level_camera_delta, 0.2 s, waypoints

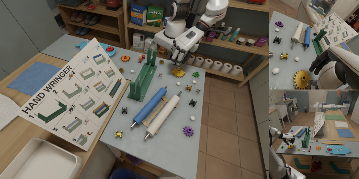R 280 511 572, -1 100 0, -87 -1 -49, 27, tips 21 42 177, 33 90 178, 9 91 178, -14 57 94, -30 55 85. Base. Camera 593, 0 81 59, 100 0 0

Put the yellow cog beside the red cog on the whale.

R505509495499499499501t500499500m500501500r500500500l501500499 B500500500
